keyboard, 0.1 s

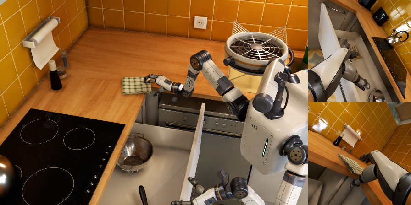R -21 1199 1628, -70 63 33, -57 -78 28, 88, tips 15 -4 125, 21 98 127, 4 101 125, -12 100 122, -28 100 105. L 110 1141 873, -69 32 65, 56 -32 76, 96, tips 15 12 123, 21 -106 124, 4 -106 125, -13 -107 122, -28 -104 102. Camera 2176, 0 62 78, 100 0 0

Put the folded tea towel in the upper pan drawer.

R> a5 f3 w1 j1 x2 middle 0 -1 0 ring 0 -1 0 little 0 -2 0
